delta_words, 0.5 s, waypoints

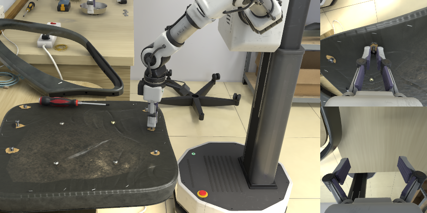R -274 528 1796, 0 100 0, -6 0 100, 96. L 11 662 1098, 0 100 0, -17 0 -99, 12. Camera 767, 3 49 87, 100 -5 0

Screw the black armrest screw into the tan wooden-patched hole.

R near 1 tipaway 0 L left 1 down 1 ccw 22 open 15
